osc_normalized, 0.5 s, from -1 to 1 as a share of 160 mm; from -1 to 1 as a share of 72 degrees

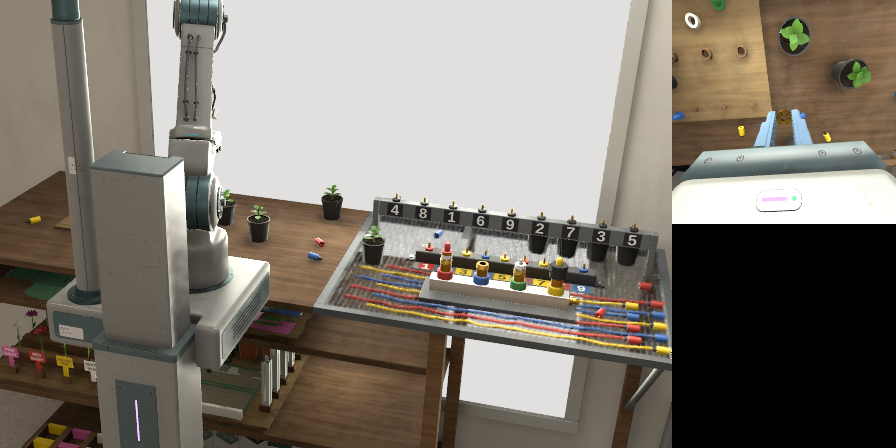R 508 176 162, 0 -1 -100, 2 -100 1, 22. Base. Camera -1425 -669 962, 89 22 -40, 26 -97 3

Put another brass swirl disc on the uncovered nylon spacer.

[-0.102, -0.748, 0.004, -0.001, 0.005, 0.000, 0.70, 0.000, 0.000, 0.000]
